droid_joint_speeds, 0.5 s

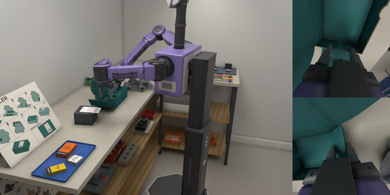R joints 116 20 39 98 -77 -38 73, 562 -90 54, 34 15 -93, 21 -97 -8, 38. L joints 88 37 82 98 -64 -97 14, 502 118 82, 2 0 -100, -98 -22 -2, 60. Torso joints 789. Base. Camera -544 1547 768, 43 -82 -37, -88 -47 1

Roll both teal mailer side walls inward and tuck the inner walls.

[0.01, -0.16, -0.13, 0.11, -0.76, -0.17, 0.87, 0.82, 0.00, -0.01, 0.00, -0.01, 0.00, 0.00, 0.00, 0.36, -0.001, 0.000, 0.000, 0.002]
